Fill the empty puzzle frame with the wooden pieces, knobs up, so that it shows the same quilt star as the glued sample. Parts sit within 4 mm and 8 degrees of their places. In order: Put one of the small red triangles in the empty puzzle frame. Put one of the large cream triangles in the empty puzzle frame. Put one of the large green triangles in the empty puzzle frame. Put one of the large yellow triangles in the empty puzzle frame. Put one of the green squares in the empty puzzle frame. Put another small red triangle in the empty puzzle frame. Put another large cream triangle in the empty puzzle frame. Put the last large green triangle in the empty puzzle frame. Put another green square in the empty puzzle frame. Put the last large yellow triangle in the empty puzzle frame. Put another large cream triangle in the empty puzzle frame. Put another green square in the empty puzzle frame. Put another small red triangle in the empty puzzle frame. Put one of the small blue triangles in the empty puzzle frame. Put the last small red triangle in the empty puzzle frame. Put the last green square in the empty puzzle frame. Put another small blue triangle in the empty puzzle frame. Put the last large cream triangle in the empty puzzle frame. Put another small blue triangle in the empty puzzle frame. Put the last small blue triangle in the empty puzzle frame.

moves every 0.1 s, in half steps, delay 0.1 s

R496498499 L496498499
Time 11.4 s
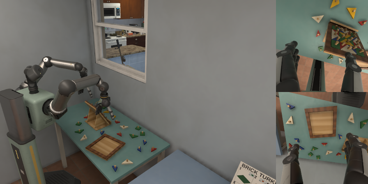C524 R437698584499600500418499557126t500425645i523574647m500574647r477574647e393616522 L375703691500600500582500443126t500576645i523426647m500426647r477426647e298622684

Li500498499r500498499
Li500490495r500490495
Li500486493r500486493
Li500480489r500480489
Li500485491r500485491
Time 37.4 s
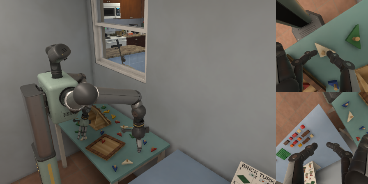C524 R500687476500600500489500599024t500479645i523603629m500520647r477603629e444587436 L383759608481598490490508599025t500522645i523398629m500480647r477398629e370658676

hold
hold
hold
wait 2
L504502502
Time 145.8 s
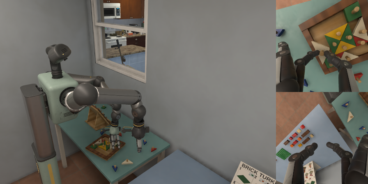C524 R500687476500600500489500599024t500479645i523603629m500520647r477603629e443588436 L451753569486598485457508590010t500514645i523406636m500487647r477405636e419649631

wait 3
L494510502498498494500
L492522505495494490500
L492524505495496492500
L496520502496498496500
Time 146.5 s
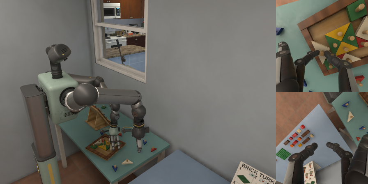C524 R500687476500600500489500599024t500479645i523603629m500520647r477603629e443588436 L450757570490598483455511589010t500514645i523406636m500487647r477405636e418651634

L498514498
L498508498
L498504500
L498504500
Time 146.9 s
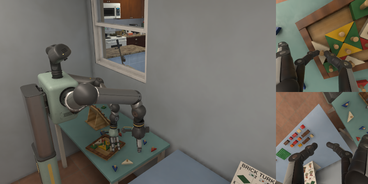C524 R500687476500600500489500599024t500479645i523603629m500520647r477603629e443588436 L450760570491598481455513588010t500514645i523406636m500487647r477405636e417653635

L498508500
L498510500
L498508500
L500506500
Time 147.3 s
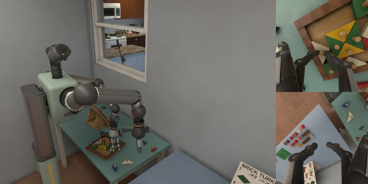C524 R500687476500600500489500599024t500479645i523603629m500520647r477603629e443588436 L450762570491598481455513588010t500514645i523406636m500487647r477405636e416655634

hold
L498500500
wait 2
L496500500t500499500i500498499m500503499r500498499
L496502500t500501500i500499500m500501500r500499500
Lm500499500
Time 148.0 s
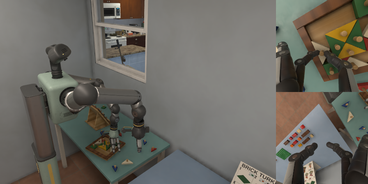C524 R500687476500600500489500599024t500479645i523603629m500520647r477603629e443588436 L450762570491598481455513588010t500514645i523405636m500486647r477405635e416655634

Lm500499500
Lt500502500m500499499
L498498500t500503501m500498500
L498488500t500507501m500495500
L498474504t500509501i500495496m500495500r500495496
L504458522502498498500t500506500
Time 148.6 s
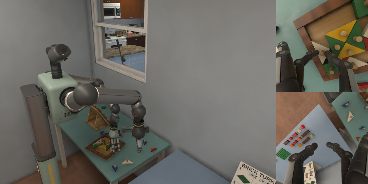C524 R500687476500600500489500599024t500479645i523603629m500520647r477603629e443588436 L450762570491598481455513588014t500516645i523406637m500484647r477406636e417655634

L509452543502496498500t500503500i500493494
L517464573502494498500r500495496e483464545
L521486599502492496500i500496496e477474550
L522496613504490496500r500497497e468478554
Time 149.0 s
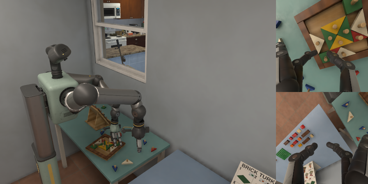C524 R500687476500600500489500599024t500479645i523603629m500520647r477603629e443588436 L453753579493598482452512587025t500522645i523401633m500480647r477401632e414648642

L520500621504490496500i500496496
L517500623504492494500i500498498r500497497
L513498623504492494500
L508498622506492494500
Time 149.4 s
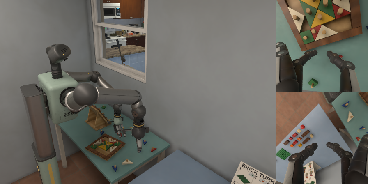C524 R500687476500600500489500599024t500479645i523603629m500520647r477603629e443588436 L458753605498599484447512584025t500522645i523402633m500480647r477400632e407645654

L503498626506492494500i500495495e463482541
L497498625506494494500
L493498625505494492500
L484500621505496492500
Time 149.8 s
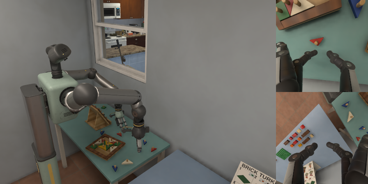C524 R500687476500600500489500599024t500479645i523603629m500520647r477603629e443587436 L460753633504599488443512581025t500522645i523403634m500480647r477400631e398641663

L479498624508498493500
L470498620508498493500e456488531
L462498617507498491500e450486534
L454498615507500489500e442492536
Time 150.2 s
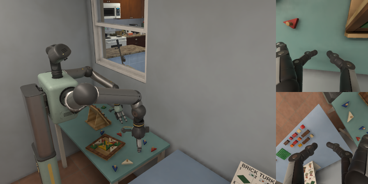C524 R500687476500600500489500599024t500479645i523603629m500520647r477603629e443588436 L456753660509599493442511580025t500522645i523402633m500480647r477400631e387639672

L450498612507502491500e442494530
L440500612507504491500e440492528
L435500609507504489500e434498529
L431500605507504489500e422508525
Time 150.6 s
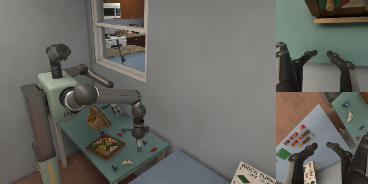C524 R500687476500600500489500599024t500479645i523603629m500520647r477603629e443587436 L447753683515599497443511581025t500522645i523402633m500480647r477400631e374637679

L427500603507506491500e425510519
L423500604507506491500e431508515
L427498599507506489500e435508511
L427498599509506489500e438516508
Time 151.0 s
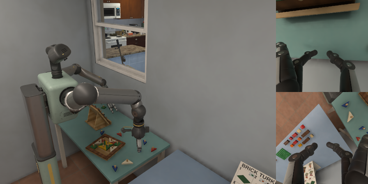C524 R500687476500600500489500599024t500479645i523603629m500520647r477603629e443588436 L430753709523597502448510585025t500522645i523402633m500480647r477400631e357638684

L425500599507506489500e448516504
L429498601507504489500e468514504
L433502601507504491500e486516499
L446512590507504491500e504526496
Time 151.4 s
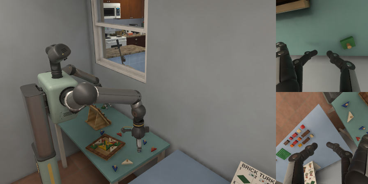C524 R500687476500600500489500599024t500479645i523603629m500520647r477603629e443588436 L414753732530595507452509587025t500522645i523402633m500480647r477400631e345641685

L457522575505502492500
L475524548
L488520523502500498500
L496512504
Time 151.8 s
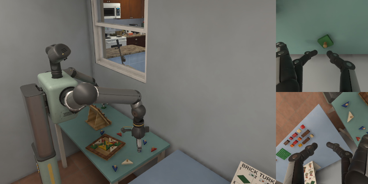C524 R500687476500600500489500599024t500479645i523603629m500520647r477603629e443588436 L406757748535593509454509589025t500522645i523402633m500480647r477400631e348648684

L496502500
L498498498502500500500
hold
hold
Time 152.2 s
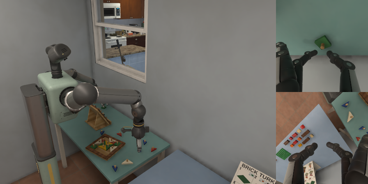C524 R500687476500600500489500599024t500479645i523603629m500520647r477603629e443588436 L405759750535593509455508589025t500522645i523402633m500480647r477400631e349650684

hold
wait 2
L500498496
hold
hold
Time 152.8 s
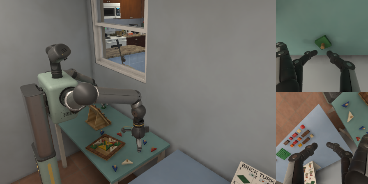C524 R500687476500600500489500599024t500479645i523603629m500520647r477603629e443588436 L405759749535593510455508589025t500522645i523402633m500480647r477400631e349649684

hold
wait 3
L498506498
L498516498
L500522498
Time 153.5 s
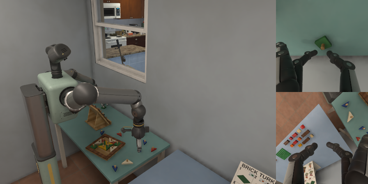C524 R500687476500600500489500599024t500479645i523603629m500520647r477603629e443588436 L405760749535593510455508589025t500522645i523402633m500480647r477400631e349650683

L500522498
L500516498500498500500
L498508498
hold
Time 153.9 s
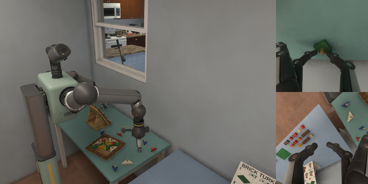C524 R500687476500600500489500599024t500479645i523603629m500520647r477603629e443588436 L405765749535593510454508589025t500522645i523402633m500480647r477400631e352654682

hold
hold
L500498500t500496500m500504500r500498498
Lt500494500m500506500
hold
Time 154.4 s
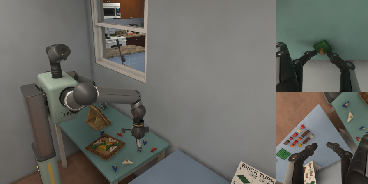C524 R500687476500600500489500599024t500479645i523603629m500520647r477603629e443588436 L405765750535593510454508588024t500522645i523402633m500480647r477400631e352655682

Lt500494500m500506500r500497497
Lt500494500m500506500
Lt500494500m500506500
Lt500498499i500496496m500504498r500497497
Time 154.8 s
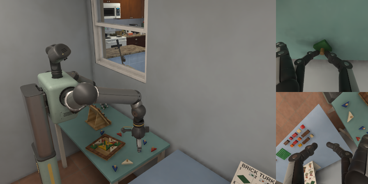C524 R500687476500600500489500599024t500479645i523603629m500520647r477603629e443588436 L405765749535593510454508588011t500515645i523402633m500487647r477401632e352655682

Lt500498498i500497498m500505497r500499499
L500492498i500498499
L500480498i500499499m500504498r500500499
L503458492500502500500i500501501
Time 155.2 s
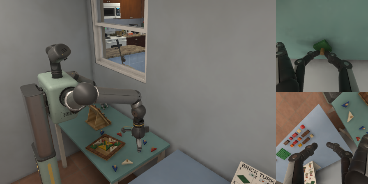C524 R500687476500600500489500599024t500479645i523603629m500520647r477603629e443588436 L405764749535593510454508588010t500515645i523401632m500487646r477402634e352655682

L515436479500504500500
L531436458500508500500r500498498
L551456430500512500500
L568478413498516500500
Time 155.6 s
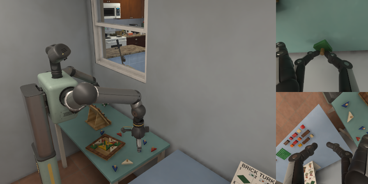C524 R500687476500600500489500599024t500479645i523603629m500520647r477603629e443587436 L410752743536593509458507590010t500515645i523402633m500487647r477406636e345644685

L575492403498518500500e520480501
L577498398500520500500
L575498397500522500500
L573498397498524500500
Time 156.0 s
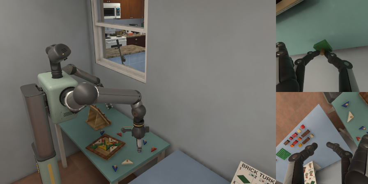C524 R500687476500600500489500599024t500479645i523603629m500520647r477603629e443588436 L427751721536593504471507595010t500515645i523402633m500487647r477407637e347639685

L573498393498524498500
L567498395500524498500e550498495
L565498391500528500500
L563498391500530500500
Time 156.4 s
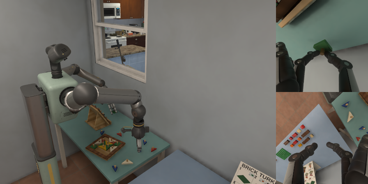C524 R500687476500600500489500599024t500479645i523603629m500520647r477603629e443588436 L443751698537593497490508599010t500515645i523402633m500487647r477407637e356639684

L558500388498532500500
L552498386500532500500e559498482
L548498382500536500500e563494478
L538498383500538500500
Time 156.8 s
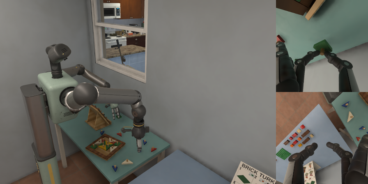C524 R500687476500600500489500599024t500479645i523603629m500520647r477603629e443587436 L456751672534593488514508599010t500515645i523402633m500487647r477407637e368639681

L530498380498542498500
L519498376498546498500
L507498375500546500500
L493498376500548500500e550494472
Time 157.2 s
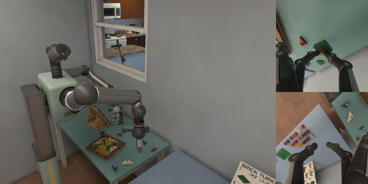C524 R500687476500600500489500599024t500479645i523603629m500520647r477603629e443587436 L462751645529593477546508589010t500515645i523402633m500487647r477407637e380639676

L478498379498548500500e548488473
L467498378498548500500
L459500379500546500500
L454502383500540500500
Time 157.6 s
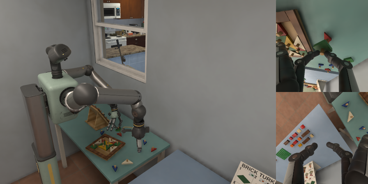C524 R500687476500600500489500599024t500479645i523603629m500520647r477603629e443588436 L457751618518593468574508567010t500515645i523402633m500487647r477407637e390637670

L452502381498538500500
L454502385498532500500
L456502381500528500500e553508450
L461502378500526500500
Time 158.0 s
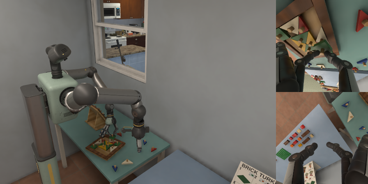C524 R500687476500600500489500599024t500479645i523603629m500520647r477603629e443588436 L447752591509593464589508544010t500515645i523402633m500487647r477407637e399639663

L467502376500522500500
L476502385500516500500
L481502397500512500500
L489502425500508500500
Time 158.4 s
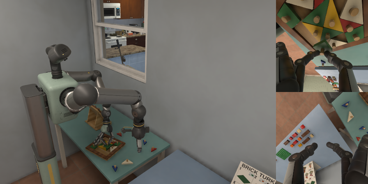C524 R500687476500600500489500599024t500479645i523603629m500520647r477603629e443588436 L441753565503593464595508530010t500515645i523402633m500487647r477407637e410642650

L493500458500504500500
L497498482
hold
hold
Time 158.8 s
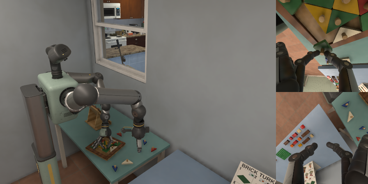C524 R500687476500600500489500599024t500479645i523603629m500520647r477603629e443588436 L440753556502593464596508528010t500515645i523402633m500487647r477407637e415645642

hold
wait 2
L496500500
L496500502
hold
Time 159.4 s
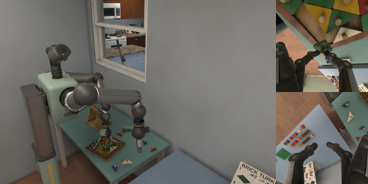C524 R500687476500600500489500599024t500479645i523603629m500520647r477603629e443588436 L440753557502593464596508528010t500515645i523402633m500487647r477407637e415645642

L496498502
hold
hold
hold
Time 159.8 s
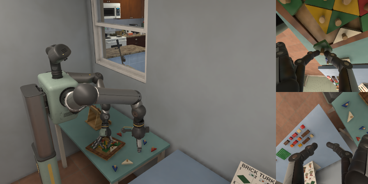C524 R500687476500600500489500599024t500479645i523603629m500520647r477603629e443588436 L439753557502593464596508528010t500515645i523402633m500487647r477407637e415645642

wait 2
L498510500500502502500
L500522498
L500524498500502502500
L500520500e505508488
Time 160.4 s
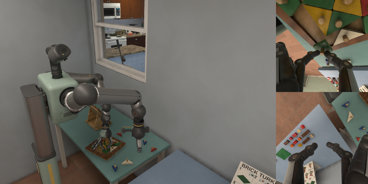C524 R500687476500600500489500599024t500479645i523603629m500520647r477603629e443588436 L439757557501593464596510526010t500515645i523402633m500487647r477407637e415646641

L500514500
L496508500
L496504500
L498506500
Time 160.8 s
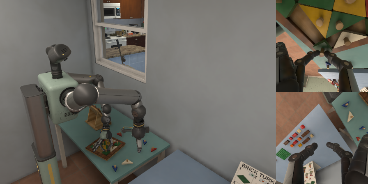C524 R500687476500600500489500599024t500479645i523603629m500520647r477603629e443588436 L440759556500593464596510526010t500515645i523402633m500487647r477407637e416648639

L498508500
L498508498
L498506498
L498506498
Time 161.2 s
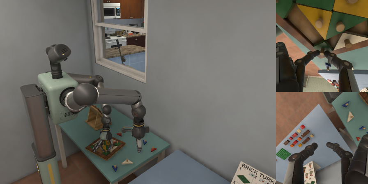C524 R500687476500600500489500599024t500479645i523603629m500520647r477603629e443588436 L440761556500593464596510526010t500515645i523402633m500487647r477407637e416650639

hold
L498500500
hold
hold
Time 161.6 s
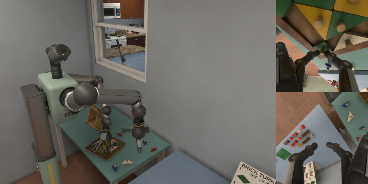C524 R500687476500600500489500599024t500479645i523603629m500520647r477603629e443588436 L440762556500593464596510526010t500515645i523402633m500487646r477407637e416650638

L498500500t500499500m500502500r500497498
L498502500t500499500m500501500r500499500
Lt500501500m500499500
hold
Lt500502500m500499499r500501501
L498498500t500503500m500499499r500503502
L498486502t500507500m500495500r500501501
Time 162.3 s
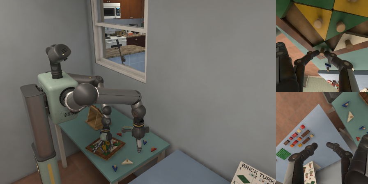C524 R500687476500600500489500599024t500479645i523603629m500520647r477603629e443588436 L440762556500593464596510526012t500515644i523402633m500486647r477407637e416651638

L498474504t500508500i500498498m500495500r500495496
L503460520502498502500t500505500i500497497r500491493
L511454539506496502500t500502500i500496497r500494495
L521468571510492503500
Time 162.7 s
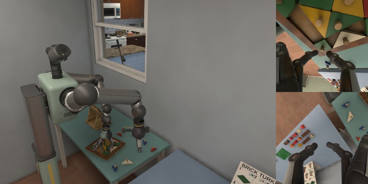C524 R500687476500600500489500599024t500479645i523603629m500520647r477603629e443588436 L440758558500593464596510527023t500522645i523402633m500481646r477404635e416647640

L529486596514490503500r500496496
L534496612516488505500t500499500i500498498e490466523
L536498616518488505500r500497497e491466517
L536498618518488505500i500499499e495474512
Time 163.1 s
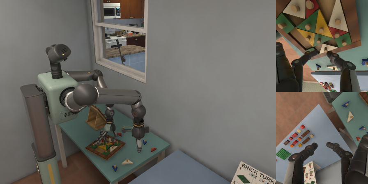C524 R500687476500600500489500599024t500479645i523603629m500520647r477603629e443588436 L446753574500596472594510533024t500522645i523399630m500481646r477400631e413639646

L534500616517488507500e497480508
L536498618517488507500
L536500616519488507500
L531510600516488505500e502520498
